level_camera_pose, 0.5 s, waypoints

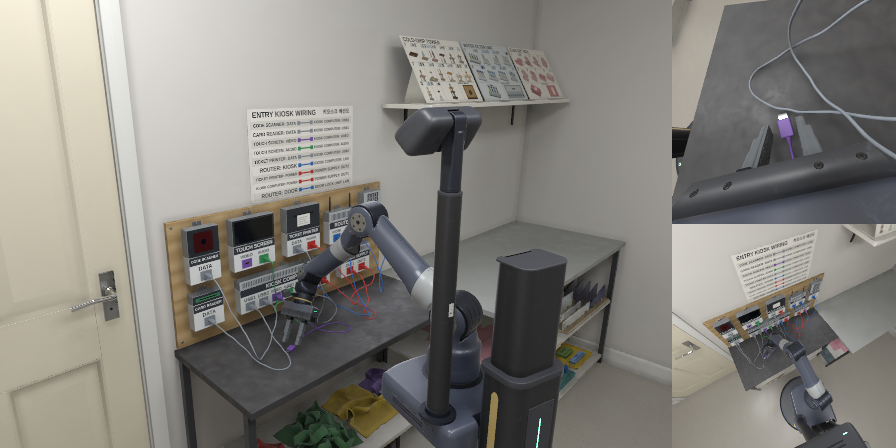R -147 787 1418, -25 82 -51, -90 0 44, 36. Base. Camera 820, 0 27 96, 100 0 0
R463697604475582449410500544036 B500500500

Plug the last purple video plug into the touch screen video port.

R463701604474582449410499544036
